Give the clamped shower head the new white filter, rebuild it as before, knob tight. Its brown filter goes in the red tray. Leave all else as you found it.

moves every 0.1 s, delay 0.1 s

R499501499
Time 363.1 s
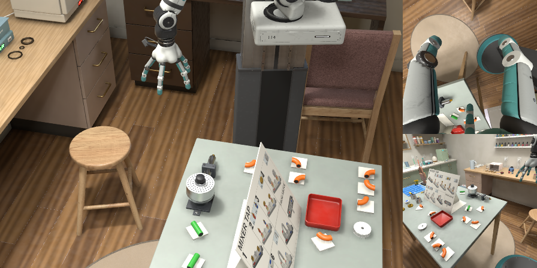C540 R471806693500600500600500502158t500410647i585472647m553573647r447573647l415472647e527662712

B506500501
B517500501
B529501501
B536503502
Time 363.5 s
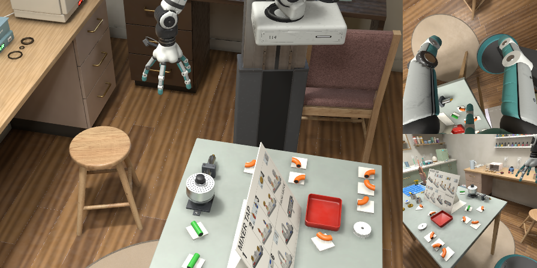C540 R472805691499600499600501502158t500410647i585472647m553573647r447573647l415472647e527662710

B534504502
B522502499
B507500498
hold
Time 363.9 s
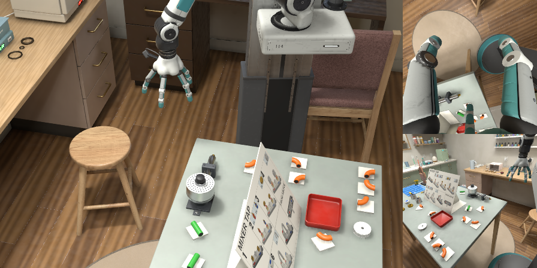C540 R472806674500600501600500503158t500410647i585472647m553573647r447573647l415472647e525664694

hold
R499501497
hold
hold
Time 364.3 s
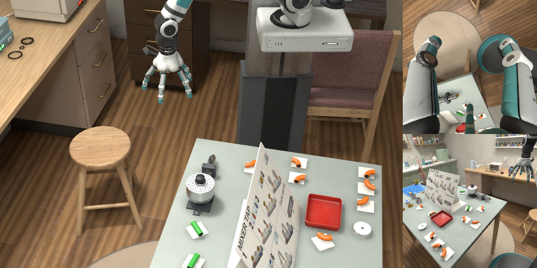C540 R473805677500600500600500502158t500410647i585472647m553573647r447573647l415472647e526664695

hold
hold
R499499499500510500500t500501500i499500500l501500500
R499497498500521500500t500504500i496501500m498497500r502497500l504501500
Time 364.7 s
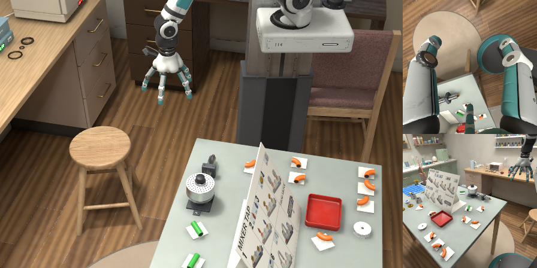C540 R472805677500600500600500501158t500410647i585472647m553573647r447573647l415472647e526664695

R499493497500530500500t500507500i493502500m496494500r504494500l507502500
R499490495500536500500t500510500i491503500m494492500r506492500l509503500
R500487491500539500500t500510500i490503500m494491500r506491500l510503500
R501486486500539499500t500509500i490504500m494491500r506491500l510504500
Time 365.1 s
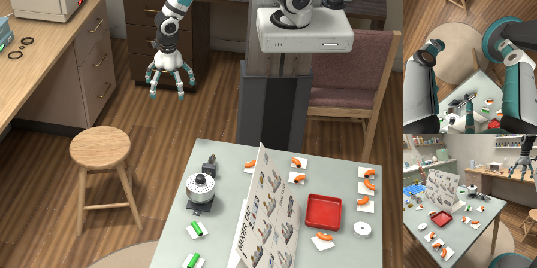C540 R473800675499600500586501449143t500421647i575475647m547564647r453564647l425475647e529662695

R503487480500539499500t500506500i490504500m494491500r506491500l510504500
R505490474500539500500t500505500i490504500m493491500r507491500l510504500
R506493469500540500500t500505500i490503500m493491500r507491500l510503500
R507496466500540499500t500506500i490503500m493491500r507491500l510503500
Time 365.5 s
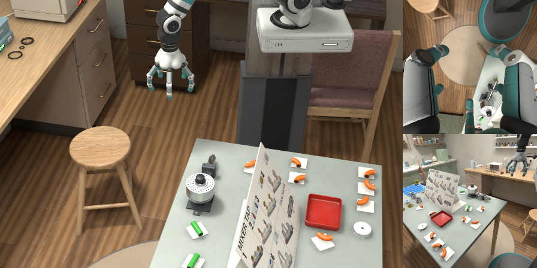C540 R476795665499600500543500410120t500429647i563480647m539554647r461554647l437480647e533660692

R508499464500539499500t500507500i489503500m493491500r507491500l511503500
R508501464500539500500t500508500i489503500m493491500r507491500l511503500
R508501464500540500500t500509500i489503500m493491500r507491500l511503500
R508501463499540500500t500509500i489504500m493491500r507491500l511504500
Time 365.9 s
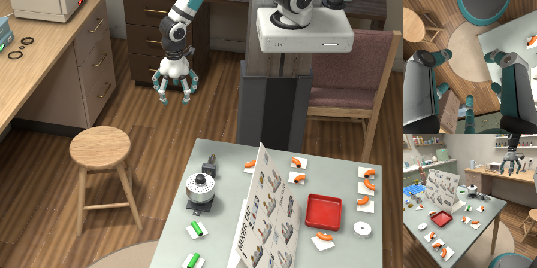C540 R481794650500600501486501401096t500438647i551483647m531543647r469543647l449483647e535661686

R508501463499540500500t500509500i489504500m493490500r507490500l511504500
R508502464500540500500t500509500i489504500m493490500r507490500l511504500
R507502463500539500500t500510500i488504500m493490500r507490500l512504500
R508502463499539500500t500510500i488504500m493490500r507490500l512504500
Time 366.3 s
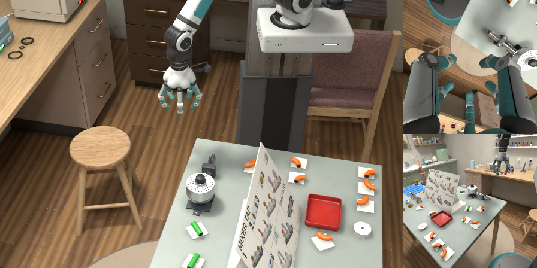C540 R485794635499600501433500426071t500449647i538488647m523532647r477532647l462488647e536663679

R508502463499540499500t500511500i488504500m493490500r507490500l512504500
R508501463499540499500t500511499i494502499m496495499r504495499l506502499
R508501463500539500500t500512499i495502499m497496499r503496499l505502499
R508502463500539500500t500511500
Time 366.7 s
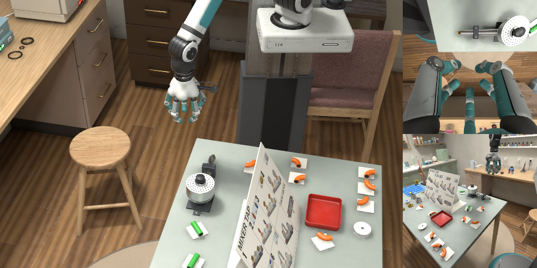C540 R489794620500600500403500475048t500463646i528491647m517524647r483524647l472491647e537667672

R508502463499540500500t500503499i495501498m497496498r503496498l505501498
R508502463499540500500t500511495i480506491m488483491r512483491l520506491
R508502463500540500500t500502500i500500501m500500501r500500501l500500501
R508502463500540500500t500502501i504499502l496499502
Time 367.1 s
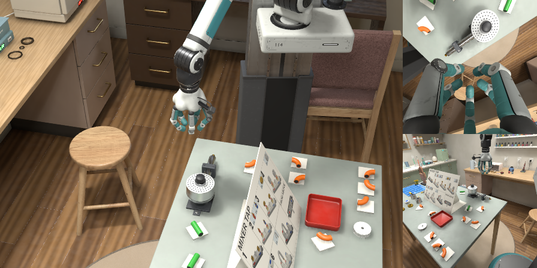C540 R493795607500600500404500526028t500472644i518494643m511515643r489515643l482494643e538670666

R508502463500540500500t500499502
R508503464499539500500t500505498i493502497m496494497r504494497l507502497
R508505466499539500500t500501501i502499501m501501500r499501500l498499501
R507507469500540500500t500500501
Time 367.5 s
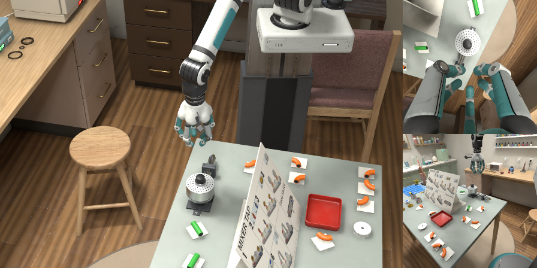C540 R498795590500600500440500580030t500474645i520493644m513517645r487517645l480493644e540677657

R505509474500540500500
R503511479499540500500m502503501r498503501
R501513485499540500500l499500500
R500513489500538500500
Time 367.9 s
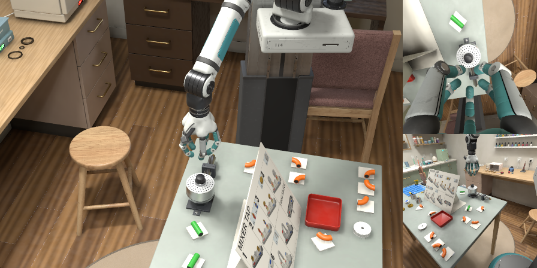C540 R500799582500600500496500600038t500473646i526491647m516522646r484522646l474491647e540683652

R500511493500533500500
R499508496500525500500
R499505498500514500500
R498503498500505500500
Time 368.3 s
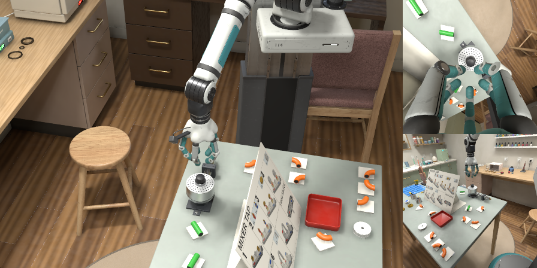C540 R501802581500600500532500595039t500473646i526491647m516522646r484522646l474492646e540685650

hold
hold
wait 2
R497503496
hold
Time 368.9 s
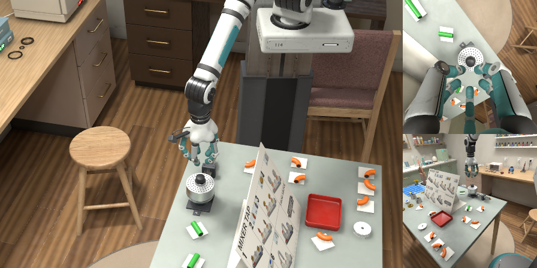C540 R501802580500600500533500594039t500473646i526491647m516522646r484522646l474492646e539685650

R497503496
hold
hold
R499510499
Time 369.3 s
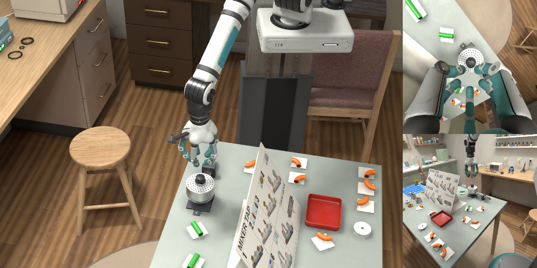C540 R500802580500600500533500594039t500473646i526491647m516522646r484522646l474492646e539686650

R500519501
R500529501500499500500
R499535499
R499537499500499500500
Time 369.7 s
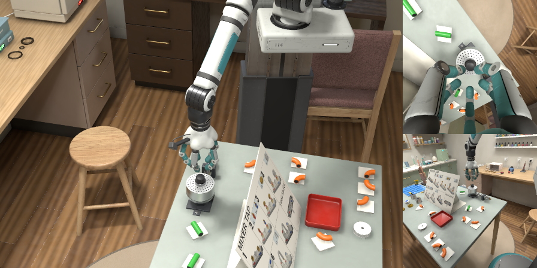C540 R501813581500600500532500595039t500473646i526491647m516522646r484522646l474492646e538690647

R498534498t500501500i498501500m499499500r501499500l501501500
R498527498500499500500t500505500i495502500m497496500r503496500l505502500
R499519498
R499510498t500505500i495502500m497496500r503496500l505501500
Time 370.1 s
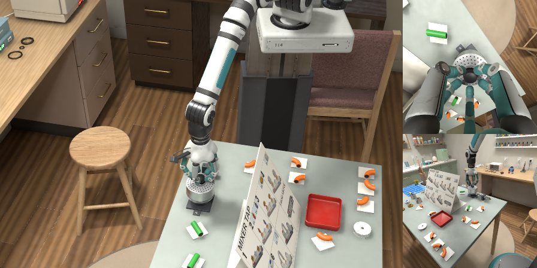C540 R501823581500600500531500595034t500475647i524492647m515520647r485520647l476493647e536696645

R498504497500501500500t500505500i495502500m497496500r503496500l505501500
R498502497500502500500t500505500i495502500m497496500r503496500l505501500
R498502498500502500500t500505500i499500499m500499500r503496500l505502500
Rt500499500r500500499l503501500
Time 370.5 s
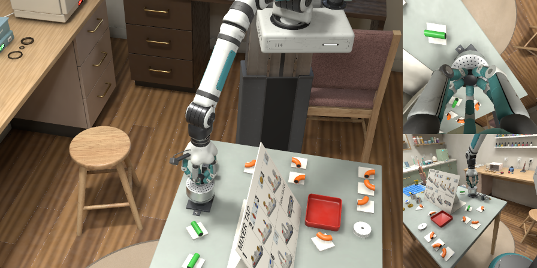C540 R501824581500600500533500594025t500480647i520494648m513518647r488517647l481494647e536697644

Rt500506497i489503495m494491495r506492495l508503495
Rt500511494i482506491m489485491r509487491l515505491
Rt500512493i481506490m489485490r510486491l515505490
R498502498500498500500t500511494i483506491m490486491l515505491
R499502498500486500500
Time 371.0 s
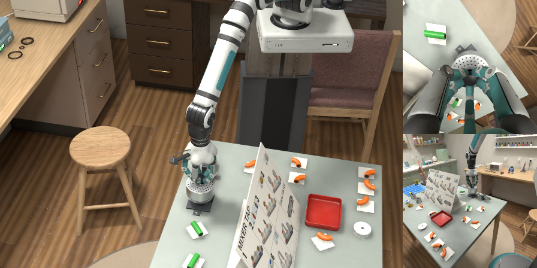C540 R501825581500600500533500594023t500481646i519494647m512516647r488516646l483494646e536697644

R499501498500472500500
R498501498501460500500
R498501498501452500500
R498501498500448500500t500512494i481506490m489485490r512486490l517506490
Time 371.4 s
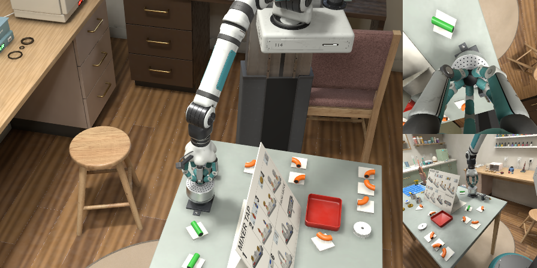C540 R501825581499600500487500599023t500481646i519494647m512516646r488515646l483494646e536697644

R498501498500447500500t500514492i478507487m487482487r514483487l520507487
R498501497500447500500t500515492i477507486m486481487l521508487
R498501497501447500500
R498501497501447500500
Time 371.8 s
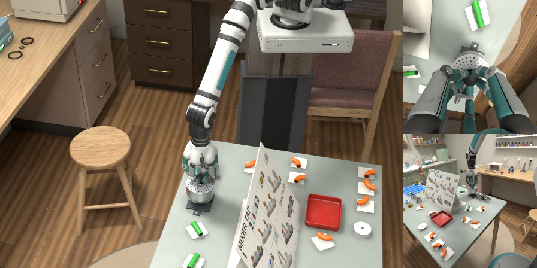C540 R501825581499600500421500562022t500482646i518494647m511516646r488515646l483494646e536697644

R498501497500446499500
R498501497500446499500
R498501497500447500500
R498501497500447500500
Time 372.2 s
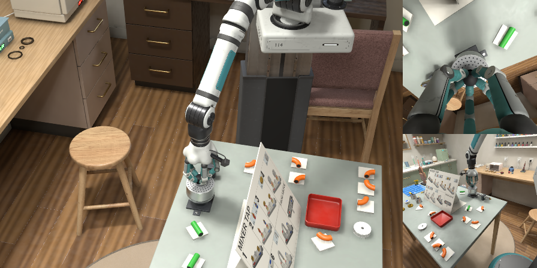C540 R501825581500600500401500487022t500482646i518494647m511516647r488515646l483494646e536697644

R498501497500447500500
R498501497500447500500
R499501497500447500500
R499501497500447500500i479507487m488482487r515483487l522509486
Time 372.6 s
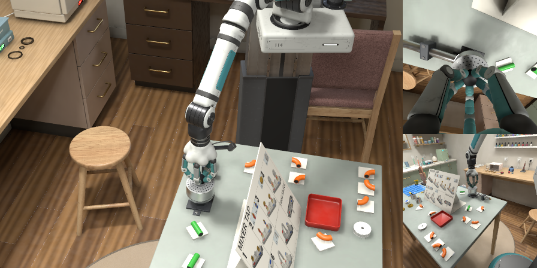C540 R501825581500600500439500421022t500482646i518494647m511516646r488515646l482494646e536697644

R499501497500447500500
R499501497500447500500
R499501497501447500500
R499501497501446500500
